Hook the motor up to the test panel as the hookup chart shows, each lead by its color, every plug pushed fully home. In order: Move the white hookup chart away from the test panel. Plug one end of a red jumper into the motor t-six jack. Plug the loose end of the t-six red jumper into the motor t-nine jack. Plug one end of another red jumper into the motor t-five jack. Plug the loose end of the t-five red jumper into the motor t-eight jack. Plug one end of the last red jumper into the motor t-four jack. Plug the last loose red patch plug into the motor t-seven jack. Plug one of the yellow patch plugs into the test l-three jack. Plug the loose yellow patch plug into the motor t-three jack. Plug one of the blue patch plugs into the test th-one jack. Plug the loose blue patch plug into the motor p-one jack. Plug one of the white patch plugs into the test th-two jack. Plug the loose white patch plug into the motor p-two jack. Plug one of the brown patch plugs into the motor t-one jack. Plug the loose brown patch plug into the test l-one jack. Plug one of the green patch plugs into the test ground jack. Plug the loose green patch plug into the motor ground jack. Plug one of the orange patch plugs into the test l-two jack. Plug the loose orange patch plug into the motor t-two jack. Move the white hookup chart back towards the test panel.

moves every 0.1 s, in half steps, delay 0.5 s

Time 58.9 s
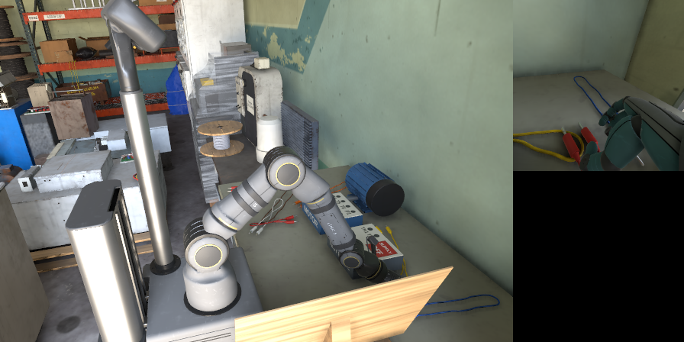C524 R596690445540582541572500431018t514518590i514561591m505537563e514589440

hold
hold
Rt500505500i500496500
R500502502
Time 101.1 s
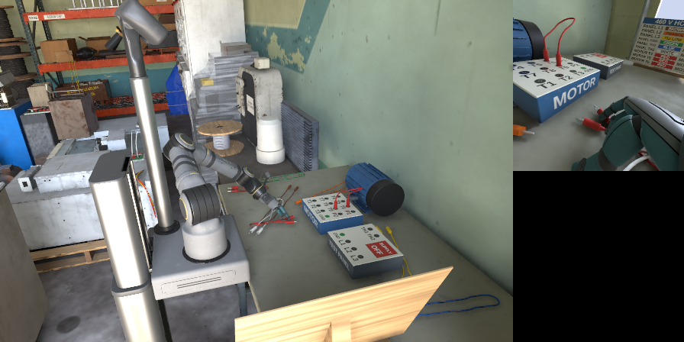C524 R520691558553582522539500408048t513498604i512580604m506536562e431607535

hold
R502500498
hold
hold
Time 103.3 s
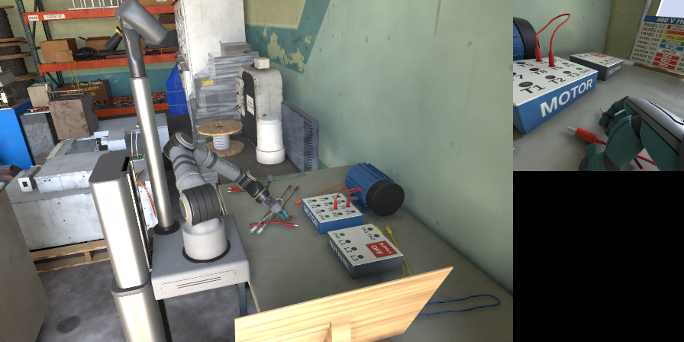C524 R522691553553582522539500408020t514516590i514560591m506536562e431606535

Rt500505498i500494498m500500498
Rt500501500i500499500m499500500
R502502500t501501500i500502500
R504506500t500500501m500500501
R506512500
R508516502
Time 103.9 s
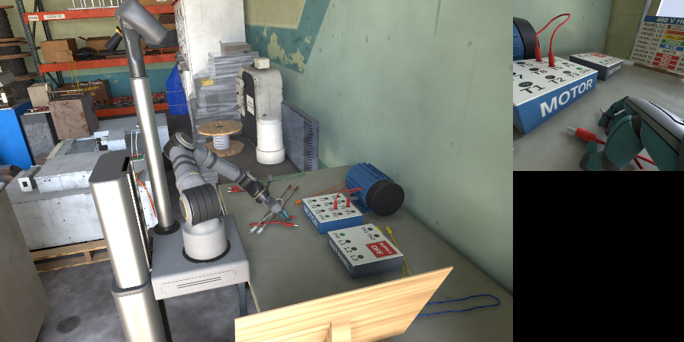C524 R522691553553582522539500408015t514519591i514557591m506536562e431606535

R510518501
R508520502
hold
R504510500
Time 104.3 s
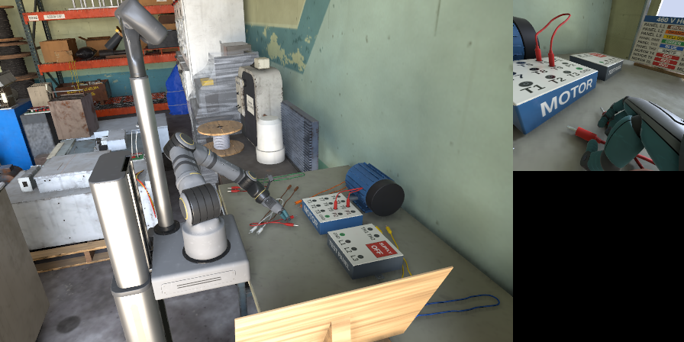C524 R522692553553582522539500408013t514521591i514558591m505536562e432607536

hold
hold
Rt500499500
Ri500500501
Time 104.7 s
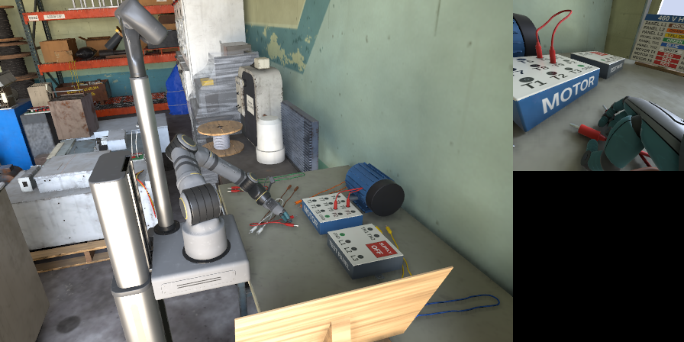C524 R523694553553582522539500408013t514521591i514558591m505536562e433609537

Rt500502501i500498501
Rt500504501i500496501
Ri500496501
Ri500495500
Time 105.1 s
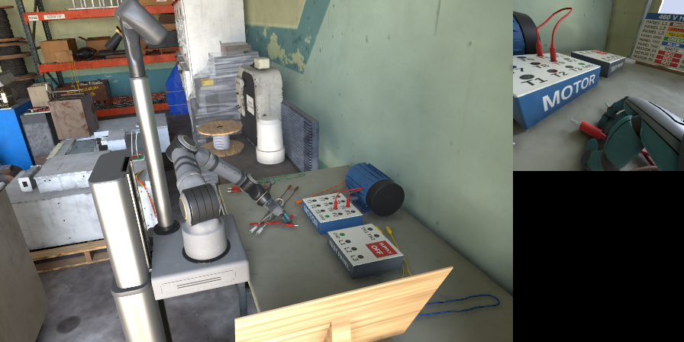C524 R523695554553582522539500408013t515522590i514558591m505536562e433609537

Rt499502500i500495500
Rt499502500i500495500
Rt499502500i500495500
Rt499503500i500495500
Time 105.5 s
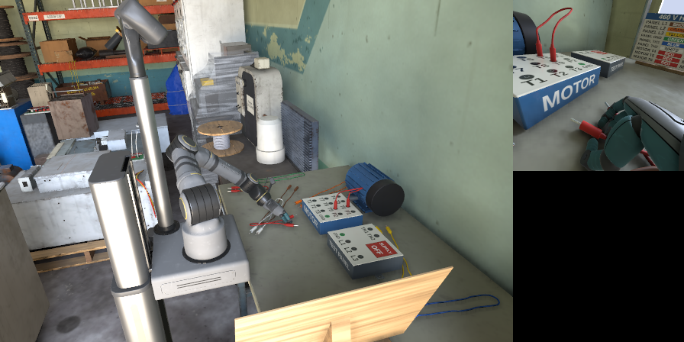C524 R524695554553582522539500408010t515523590i515556591m505536562e433609537

Ri500495500
Rt499500499i500499499
Rt500505498i501495498m500500499
Rt500509496i501492495m500500497
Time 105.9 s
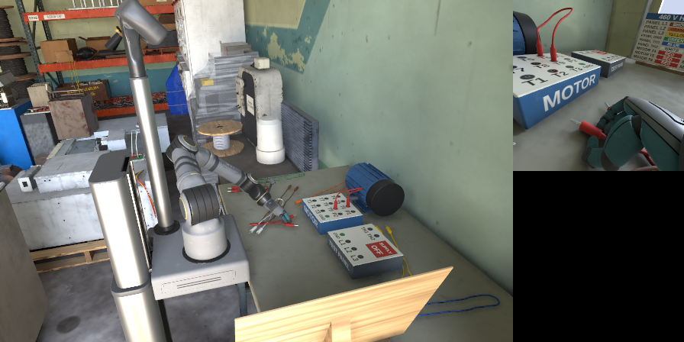C524 R524695554553582522539500408005t515526590i515550591m505536562e433609537

Rt501510496i502491496
Rm500500497
Rm500500497
hold
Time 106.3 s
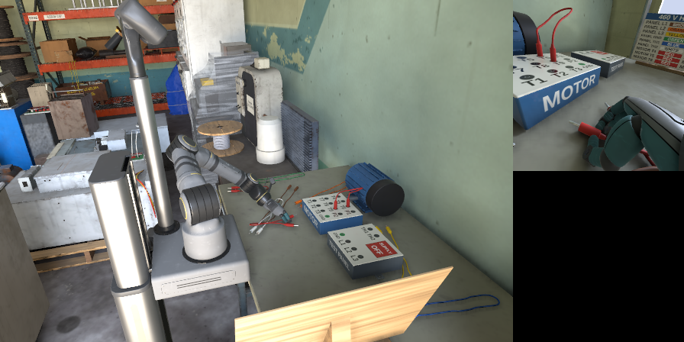C524 R524695553553582522539500408003t515526590i515548591m505536562e433609537

Ri500491495m500500497
hold
hold
Rt500509496m500500498
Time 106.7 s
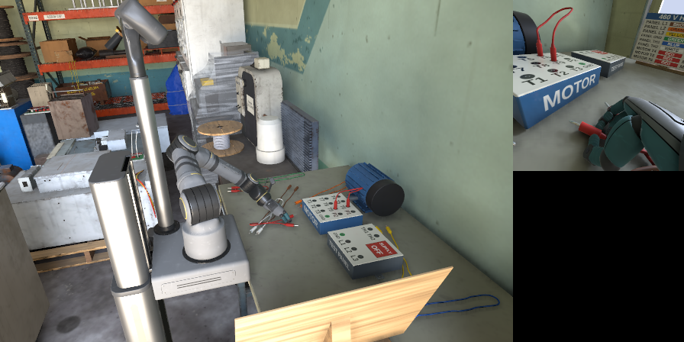C524 R524695554553582522539500408001t516528590i517547591m506536559e433609537

R502500498t500511495i502490495
R502494498t502518490i504484489m500501499
R502484498500498500500t502522487i504481486m500501499
R502464498500496502500t502521488i504481487m500501499
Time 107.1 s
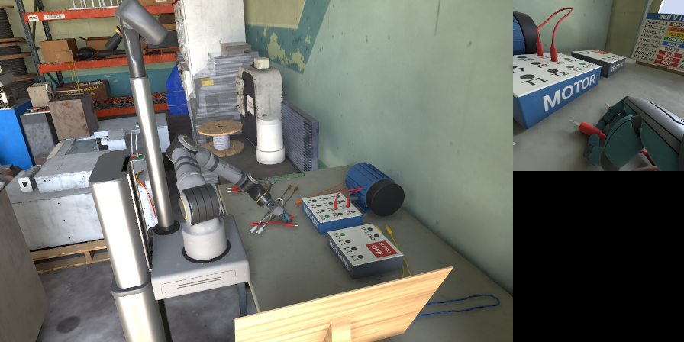C524 R524695554553582522539500408001t516528590i516547591m506536556e433609537

R500444498498492504500t501516491i503485490m500501498
R500420498495484510500t501512494i502488493
R498404498491474517500t501510495i502490494
R496390500483460527500
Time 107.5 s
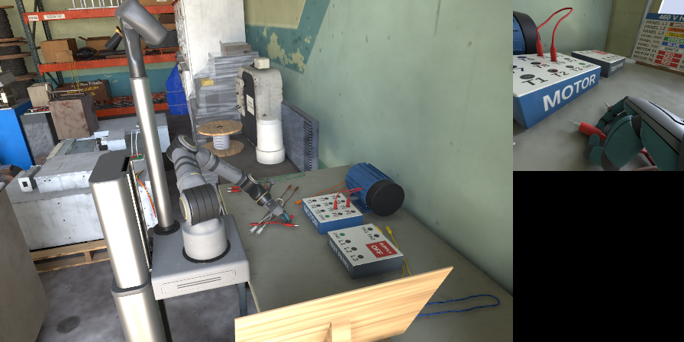C524 R524695554553582522539500408001t515528590i516547591m506537554e433609537

R490384501476448533500t502512494i502489493
R482384503470440536500t502514492i503487492
R472386506466436536500t502516491i503485490m500500501
R458392508462434532500t503518489i504483488
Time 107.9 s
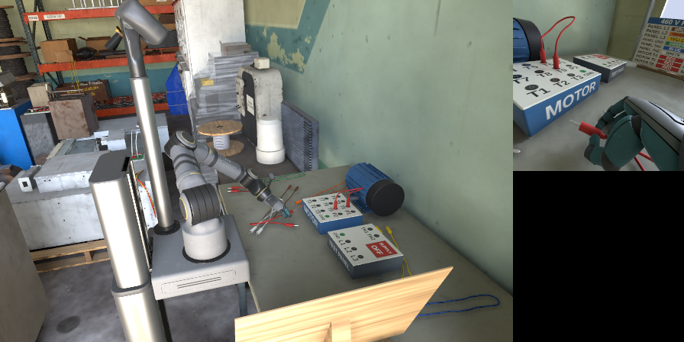C524 R523686554549584524544500410002t515528590i516547591m506538552e433600533

R445398511458432530500t503520487i504482486
R435404514455432527500t503522486i504480485
R427406516453432523500i505480485
R423408516451432519500
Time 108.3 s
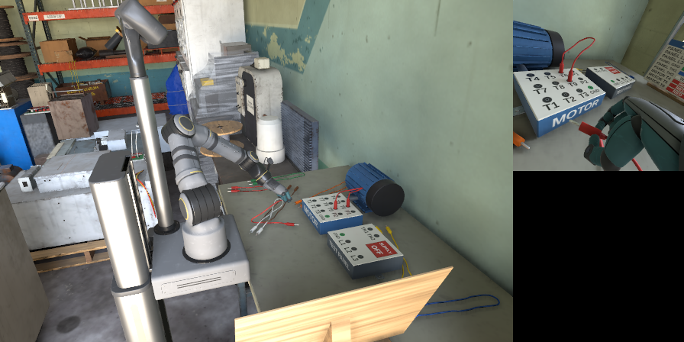C524 R521669554529593523565499424002t515528590i516547591m506538552e437582520

R419410519449434515500
R417410519448434509500
R415410519446434505500
R415410519448434501500
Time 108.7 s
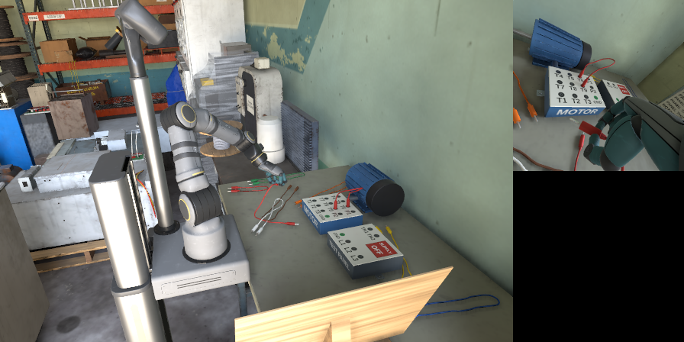C524 R512654556507599509588498452001t515528590i516546591m506538553e442571505

R417410517448434497500
R423408514447434491500
R433404512449434487500
R448398509451434481500
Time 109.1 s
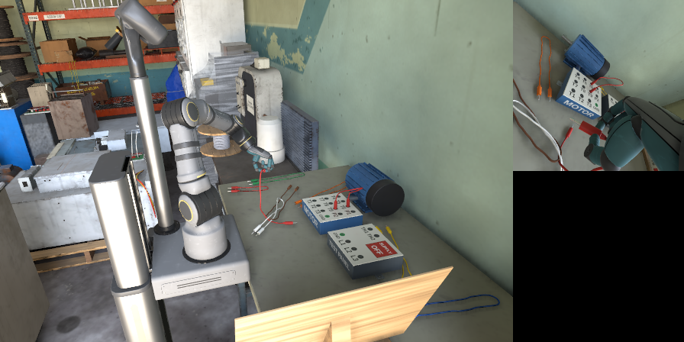C524 R499641558501599484599496486001t515529590i516546591m506538553e445567497

R462392506453436479500
R476394503457440476500
R486402501463446476500
R492422498471456480500
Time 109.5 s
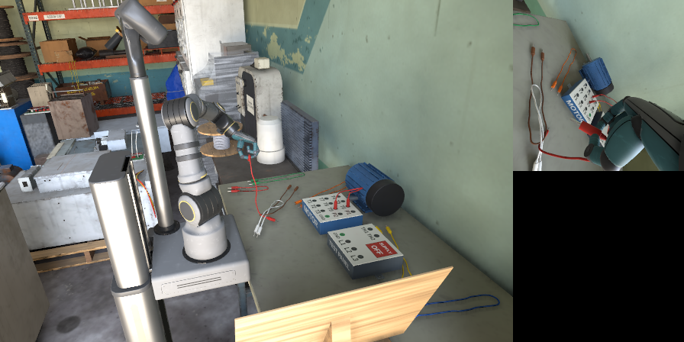C524 R487627560513591460597495522001t515529590i516546591m506538553e445567494

R496442498481468483500
R500464498489482489500t503520487i504482486
Rt502516490i503485490m500500499
Rt502512493i503489493m500500498
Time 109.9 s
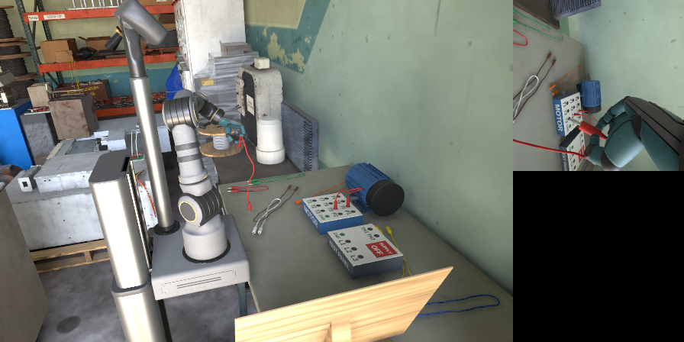C524 R481611561538577448584495554001t515529590i516546591m506538553e448565491

Rt501510495i502490495m500500499
hold
Rm500500501
hold
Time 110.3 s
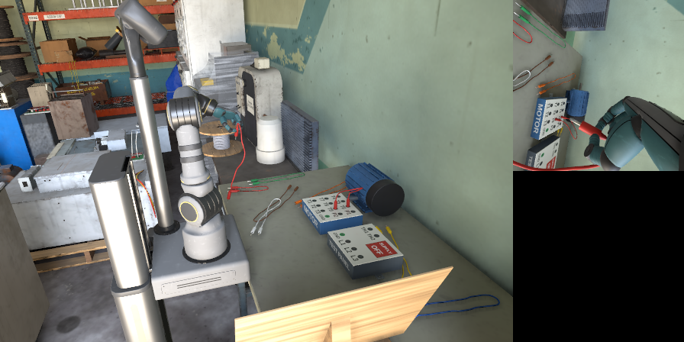C524 R481601561553568449573495568001t515529590i516546591m506538553e450565488

hold
hold
hold
hold
